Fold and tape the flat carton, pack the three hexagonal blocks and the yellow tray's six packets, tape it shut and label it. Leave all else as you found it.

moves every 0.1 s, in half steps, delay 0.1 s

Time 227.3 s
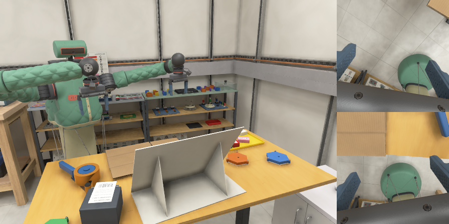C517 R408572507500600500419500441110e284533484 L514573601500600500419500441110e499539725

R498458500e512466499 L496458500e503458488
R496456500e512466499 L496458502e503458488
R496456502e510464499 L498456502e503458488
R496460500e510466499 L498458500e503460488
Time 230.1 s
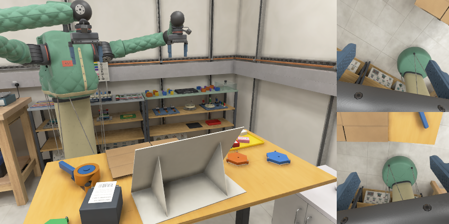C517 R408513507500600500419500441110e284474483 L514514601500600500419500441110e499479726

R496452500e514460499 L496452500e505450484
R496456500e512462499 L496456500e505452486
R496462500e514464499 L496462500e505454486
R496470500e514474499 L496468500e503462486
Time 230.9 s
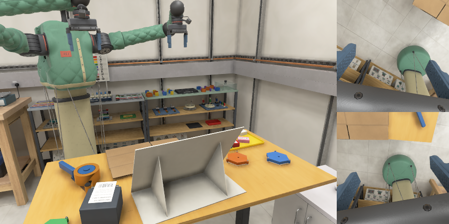C517 R408499507500600500419500441110e284459483 L514500601500600500419500441110e499464726

hold
R496494500
hold
hold
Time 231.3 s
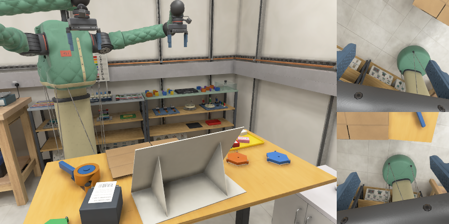C517 R408499507500600500419500441110e284459483 L514500601500600500419500441110e499464726

B501503499
B503508497
B504514494
B506519492
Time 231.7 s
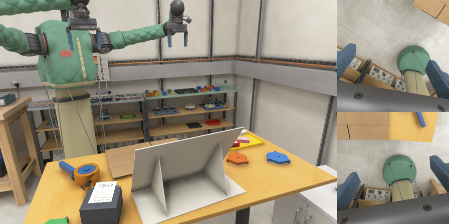C517 R408499507500600500419500442110e286459485 L515500600500600500419500442110e502465725

B508525490
B510530488
B511535485
B513539484
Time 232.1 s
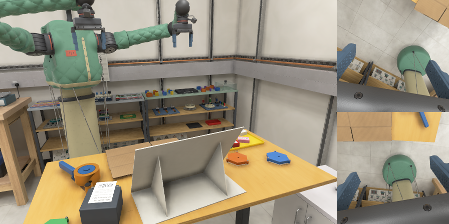C517 R415499507500600500417500444110e292459489 L525500598500600500417500444110e516465723

B514543482
B515547481
B516549479
L496496502 B517552478
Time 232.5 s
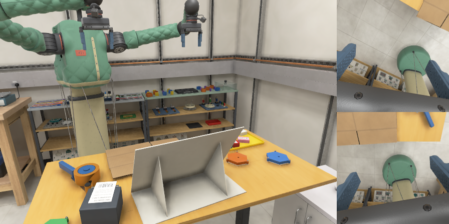C517 R424499508500600500414500449110e300459497 L539500592500600500414500448110e538465717

B518553478
B518554478
B518554478
B518556477
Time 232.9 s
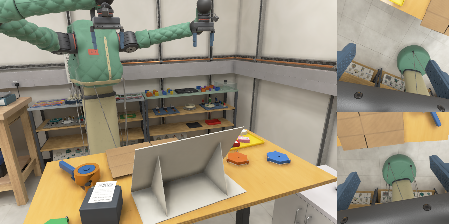C517 R436499508500600500411500454110e312459505 L556500585500600500411500454110e563464709

B518555478
B518554478
B517551479
B516548480
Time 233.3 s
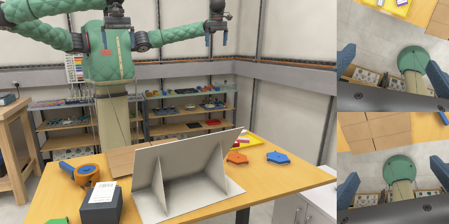C517 R447499507500600500409500459110e321459510 L571500578500600500409500459110e581464703

B515546481
B514541483
B512537485
B511534486
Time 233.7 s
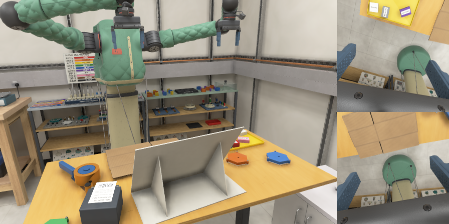C517 R458499506500600500406500465110e333459517 L586500569500600500407500465110e606464692

B509529488
B508523490
B506517493
B504512495
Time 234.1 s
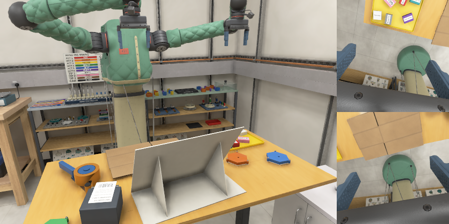C517 R464499505500600500405500468110e338459519 L593500564500600500405500467110e615464687

B502506497
hold
hold
hold
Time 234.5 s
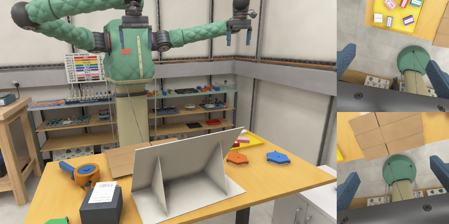C517 R465499504500600500405500468110e339459520 L595500562500600500405500468110e618464685

hold
hold
hold
hold
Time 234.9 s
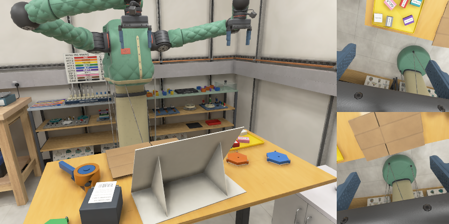C517 R465499504500600500405500468110e340459520 L595500562500600500405500468110e618465686

hold
L494496502
R496498502
R500500506502500498500
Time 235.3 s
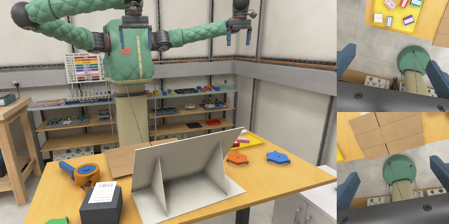C517 R465499504500600500405500468110e340459520 L595500562500600500405500468110e618465686

R507504510504502496500 L498496502
R511508515508504494500e512510495
R517512523511504489500e512512495
R522514529515506487500e514518493
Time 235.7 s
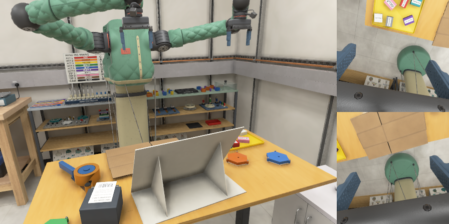C517 R467501506503600504405504470110e340460520 L595500562500600500405500468110e618465686

R526518534519508485500e513528491
R533518540523510483500e515528491
R537518546527512480500e515532491
R543516549531514478500e515534491
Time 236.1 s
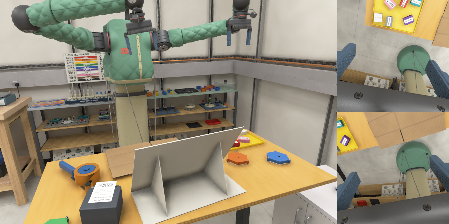C517 R473504512513598515404516476110e340463519 L595500562500600500405500468110e618465686

R548514555535518476500e513536491
R550510557539520475500e513538491
R550504557543524477500e508536494
R552498557547526477500e508542494
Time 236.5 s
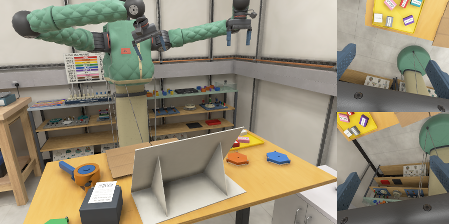C517 R485508524533587537407537497110e340470518 L595500562500600500405500468110e618464686

R556492555551530477500e508548494
R559484548555534478500e511554491
R559480538559538480500e508554494
R556476528565542482500e508554494
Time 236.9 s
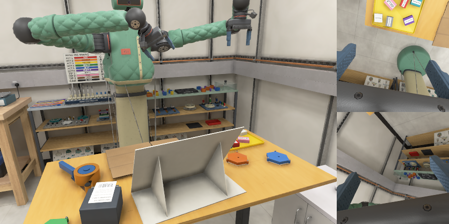C517 R495507533553567553415545527110e340476517 L595500562500600500405500468110e618465686

R553478517569544486500e508562495 Le499498484
R552472503571546489500e508560495
R549484487574548493500e508566497
R546484471576550495500e506564500
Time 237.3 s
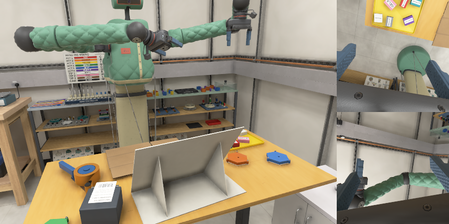C517 R509502536578530556437525574110e339488517 L595501562500600500405500468110e618464686

R539500457578552499500e506566502 Le499498480
R533514446578552503500e506566502
R526534434585554507500e506570504
R517546429583552511500e506560504
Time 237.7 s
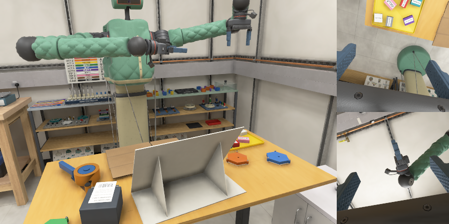C517 R517504526594505533469477592110e339499517 L595501562500600500405500468110e618464686

R507570427583554515500
R498592430583554519500
R488606437581554521500e505564510
R477628447582552525500
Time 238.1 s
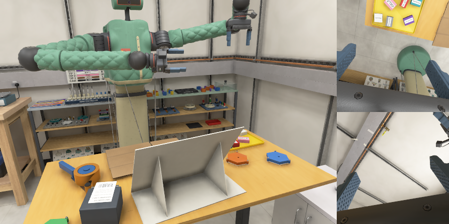C517 R519516513600504502502431572110e338507518 L595500562500600500405500468110e618465686

R466644462580552529500
R456650475576550531500e505552510
R449646481570550534500e507550510
R442634478562548534500e508540507
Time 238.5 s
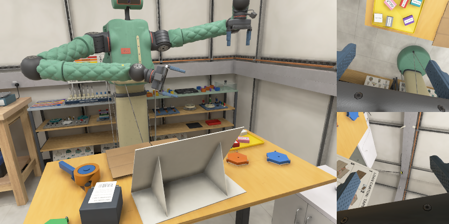C517 R513545504592530475534408518110e336518521 L595500562500600500405500468110e618464686

R438616470552548535500e512526503
R434602470546546535500e514524503
R431592480542544535500e514522503
R429586492540540534500e514520503
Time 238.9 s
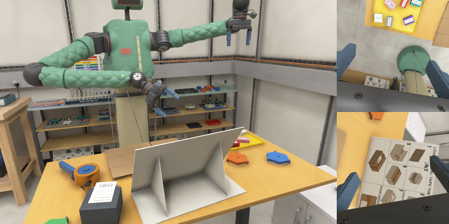C517 R501571498571561466552421467110e336526523 L595500562500600500405500468110e618465686

R428580503538538534500e514520503
R428570509536534534500e516522503
R431560516532530532500e516520503
R433554520530528530500e516520503
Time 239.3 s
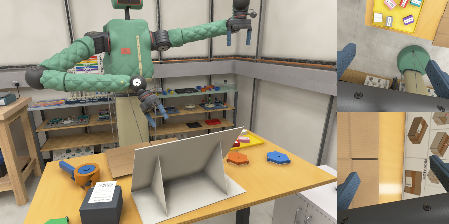C517 R487588498545584471554448433110e336530524 L595500562500600500405500468110e618464686

R437544522528526530500e516516501
R443536524526522528500e516516501
R448528527522518525500e516516501
R453522525519516521500e512516503
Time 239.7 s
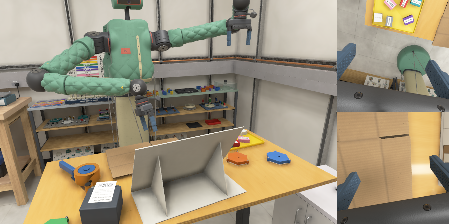C517 R473599504519597485547478414110e336534525 L595500562500600500405500468110e618464686

R457518523517514521500e514514501
R463512520515510519500e516512501
R469508518511508515500
R475504514509508511500
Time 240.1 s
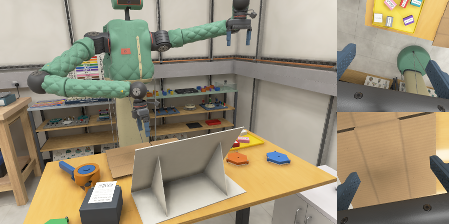C517 R465603508505600496541494409110e337536526 L595500562500600500405500468110e618464686

R481504509506506508500
R488502507504502504500
R494500504502500502500
R496498502
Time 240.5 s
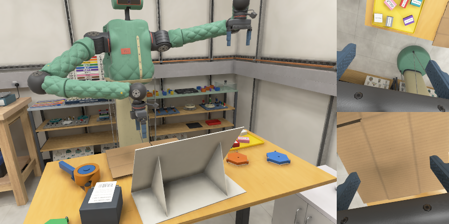C517 R462604510501600500538499407110e336536526 L595500562500600500405500468110e618464686

hold
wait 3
R496496502
R496494502
R496494502
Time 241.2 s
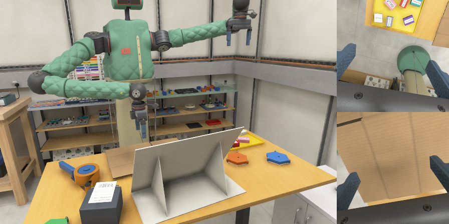C517 R462604510500600500538500407110e336536526 L595500562500600500405500468110e618464686

hold
hold
L469536492500516500500
L445578481500534500500
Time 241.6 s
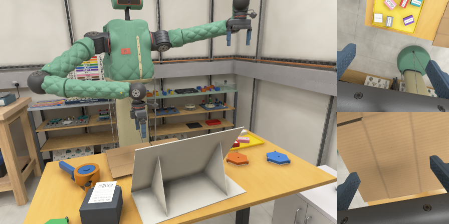C517 R462604510500600500538500407110e336536526 L593503562500600500404500472110e618465685

L430600474500542500500
L430600474500542500500e499508446
L430598476500542500500e498508444
L430596476498542500500e498512442
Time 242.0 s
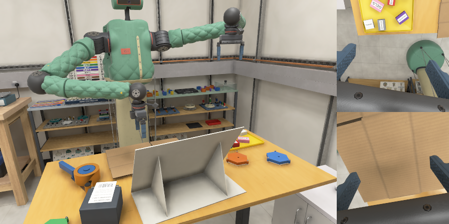C517 R462604510500600500538500407110e336536526 L581522557500600501400500498110e619467679

L430596478498542500500e496514434
L430600478498542500500e493516428
L432598476500542500500e493518426
L430600474500542500500e491524418
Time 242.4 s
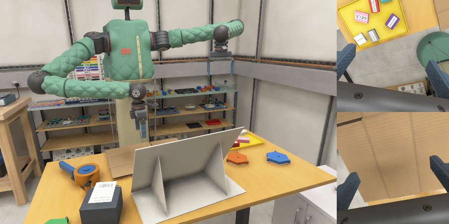C517 R462604510500600500538500407110e336536526 L568543552500600500404500528110e618470669

L430598476500542500500e487522415
L430598478500542500500
L430596478498542500500
L432594476498540500500
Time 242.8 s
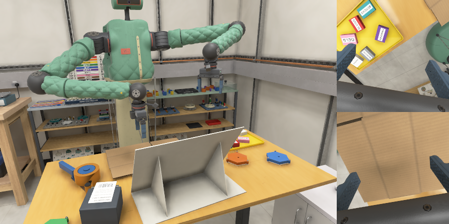C517 R462604510500600500538500407110e336536526 L554564547501600501417500555110e616474654

L432598476498542500500e474536407
L432598476500542500500e470536406
L432596476500540500500e468540410
Re508508499 L430600476498542500500e462550406
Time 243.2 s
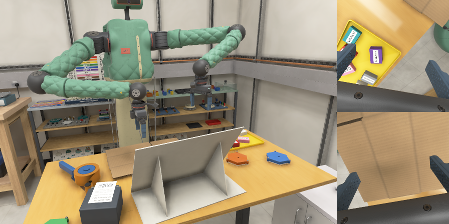C517 R462604510500600500538500407110e336535526 L540584542500600501437500578110e611480638

L432596476498542500500e460548410
Re510504499 L434592478500540500500e456552415
L459556487500524500500e468538442
hold
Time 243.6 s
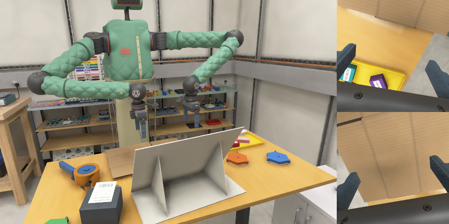C517 R461604510500600500538500407110e336536526 L527604537500600501461499592110e604490621

L498496502
hold
hold
hold
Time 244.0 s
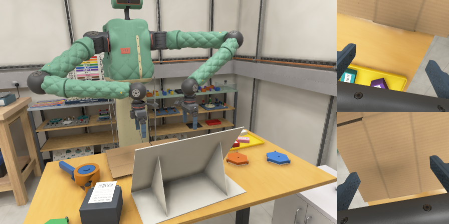C517 R461604510500600500538500407110e336535526 L527605537500600500462500593110e602491619

hold
L496494502
L496494502
hold
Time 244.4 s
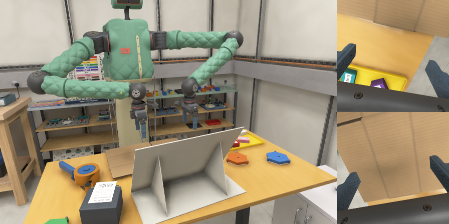C517 R462604510500600500538500407110e336535526 L526605537500600500462500593110e602491619

hold
R506538506500500500489 L490538499500500500489
R515578509500500500479 L482578497500500500479
R519606511 L478604497e467564452
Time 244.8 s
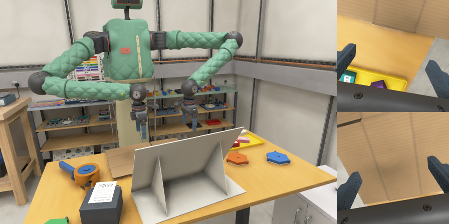C517 R462609511500600500538500407093e337536526 L525610537500600500462500593110e602492618

R518598507498500500497 L482598495498498500484e467558456
R510594507 L484592497e470560464
R506584508 L488584501e472556470
R500558506 L494558502e479544479
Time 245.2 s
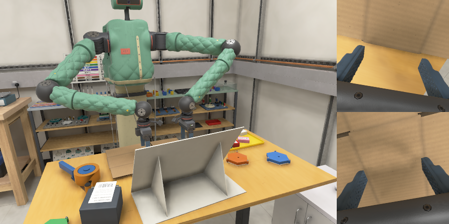C517 R466632512499600500538500407086e344549530 L522633535500600500461500592086e596506610

R496532506 L496532504
R485512523500504500500 L489510515500504500500
R473508544500508500500 L480504527500508500500
R465508554500510500500 L472504534500510498500
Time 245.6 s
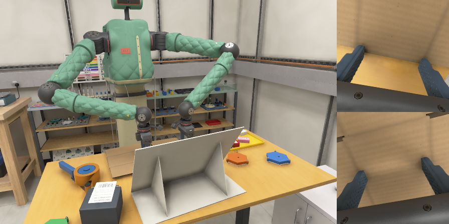C517 R465635514499600500536500407086e344551531 L521637537500600500463500593086e595509610

R465508552500508500500 L472504534500510498500
R476508536500506500500 L481504523
L491504511500504500500
R496508506500500500500
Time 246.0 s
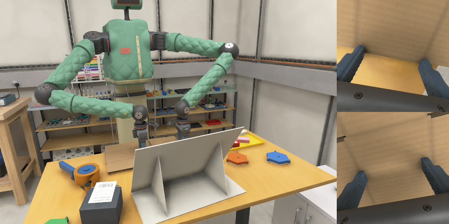C517 R460635523500600500531500405086e337553534 L517637542500600500468500595085e595509610

hold
R496502506498500500500
R491474517484500495500 L498508504
R482444533467498488487 L498510504
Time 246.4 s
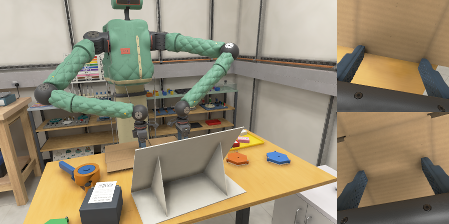C517 R460635523500600499531499405086e337553534 L517637542500600500469500595085e595509610

R467444552449498483500
R452468567439500480475
R447484576436500478500e438522536
R447486578438498478488e452516529
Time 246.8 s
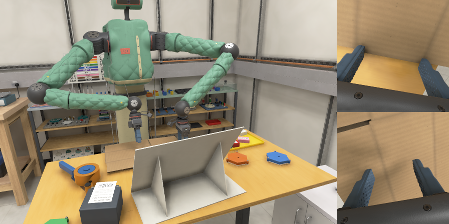C517 R453626534512592463529461412061e325552538 L517637542500600500469500595085e595509611

R449484581436498478500e465516524 Le489506487
R447484580436500478491e472530532
R454490571443500480500e480544539
R458504563447500481500e485550543
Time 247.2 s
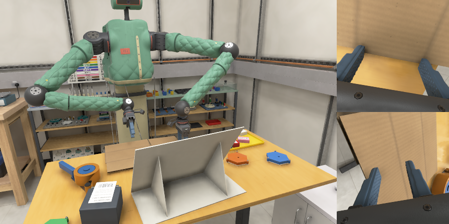C517 R442623550524565428521424438040e317556544 L517637542500600500469500595085e595509610

R474526536465500488500e496540532
R489552511484500495500e505528518
R501548488e510512503
R509526477
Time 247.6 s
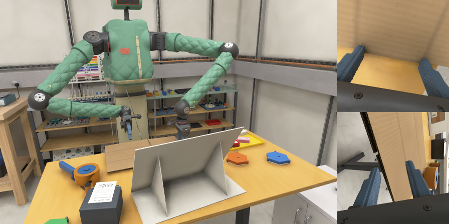C517 R438631555528547416515412456040e315566551 L517637542500600500469500595085e595509610

R510506473
R508500475500500500496
R505494484496500498500
R501492492490500497490
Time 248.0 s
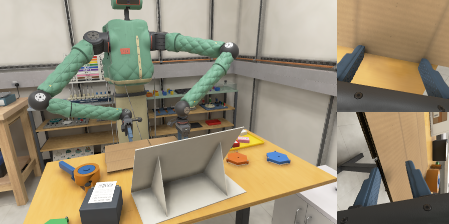C517 R440632550528546416515411457037e316565550 L517637542500600500469500595085e595509610

R500490500477500491500e512510501
R500486502463500488494e518520507
R502486502455500485500e525528510
R506490502451500483496e533532510
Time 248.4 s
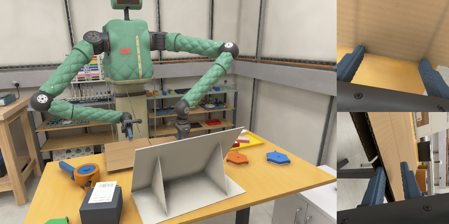C517 R440630550531528409510404474025e318567551 L517637542500600500468500595085e595509610

R512494499459500485500e536530506
R516498495471500490500e532522502
R514498495484500495500e522512501
Re512504499
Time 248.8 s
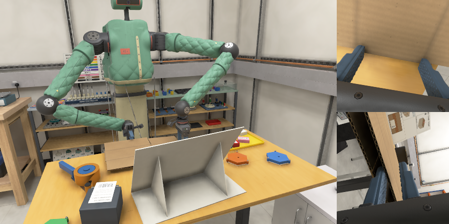C517 R443630549532500405501400500021e324573553 L517637542500600500468500595085e595509610

hold
hold
R505498490
R511498479500498498479
R509498481
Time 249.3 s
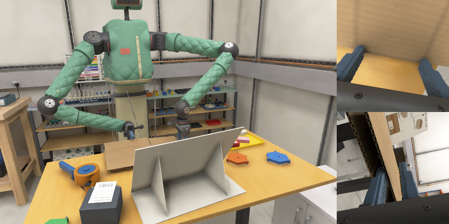C517 R443630549532500405501400500021e325573553 L517637542500600500468500595085e595509610

R503498492500500500500
hold
R502494500
R504478500
